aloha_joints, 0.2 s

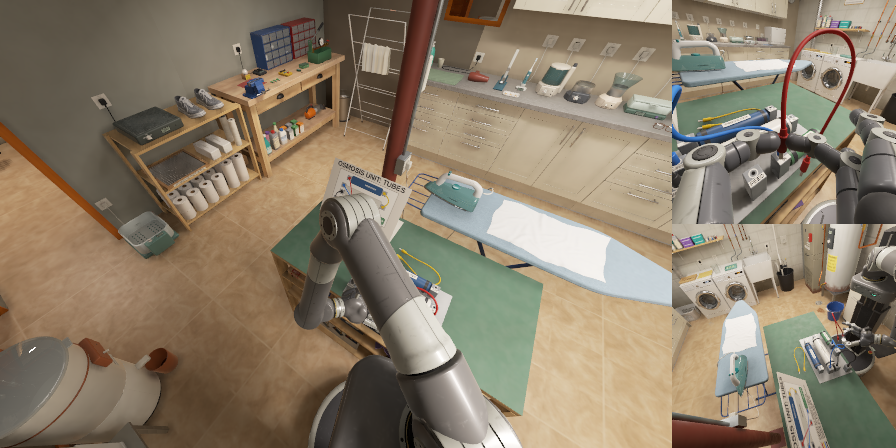R joints -43 69 18 116 142 -111 131, 398 121 178, 52 -82 -24, -84 -55 4, 5, tips 0 -17 157, 30 94 176, 0 12 159, -30 95 176. Torso joints 932. Base. Camera 13 181 997, 61 21 -76, 33 -95 0
[-0.742, 1.197, 0.311, 2.020, 2.479, -1.931, 2.295, 0.04, 0.000, -0.017, 0.157, 0.030, 0.094, 0.176, 0.000, 0.012, 0.159, -0.030, 0.095, 0.176, 0.932, 0.000, 0.000, 0.000]

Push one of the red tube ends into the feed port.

[-0.757, 1.320, 0.261, 1.872, 2.500, -1.963, 2.283, 0.00, 0.000, -0.002, 0.147, 0.030, 0.094, 0.176, 0.000, -0.010, 0.146, -0.030, 0.095, 0.176, 0.932, 0.000, 0.000, 0.000]
